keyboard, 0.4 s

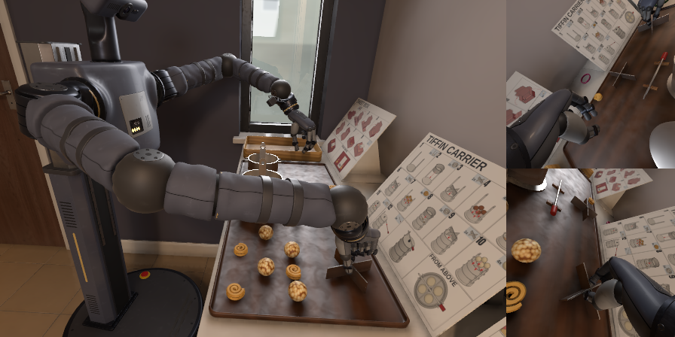R 224 423 468, 15 99 -9, 51 0 86, 0, tips 15 38 124, 16 57 125, 7 45 63, -10 42 56, -22 41 51. L 184 316 947, 0 100 0, -85 0 53, 15, tips 15 -32 125, 24 -62 126, 6 -62 125, -10 -40 66, -21 -39 60. Base. Camera 454, 1 39 92, 100 -3 0

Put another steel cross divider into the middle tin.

R> a1 r46 w2 ring 0 2 -1
